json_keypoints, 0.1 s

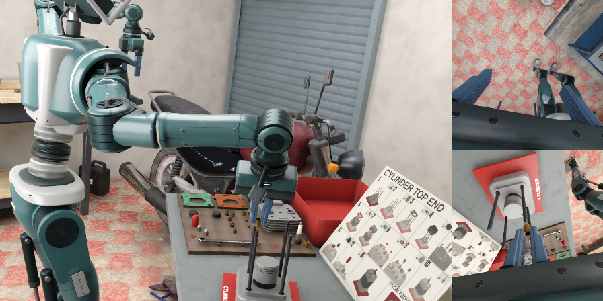R 194 -673 228, 23 31 -92, -81 59 0, 11. L 356 348 372, 0 0 -100, 0 -100 0, 110. Base. Camera -396 -1345 592, 57 78 -26, 82 -56 12
{"right": {"points": [166.4, -710.3, 338.7, 206.5, -681.8, 228.2, 181.7, -663.6, 228.2]}, "left": {"points": [356.1, 348.1, 491.7, 356.3, 283.1, 371.7, 356.1, 413.1, 371.6]}, "base": [0.0, 0.0, 0.000]}

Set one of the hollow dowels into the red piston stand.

{"right": {"points": [167.9, -708.5, 330.0, 203.6, -676.7, 219.5, 187.5, -665.0, 219.5]}, "base": [-0.1, -0.1, 0.000]}
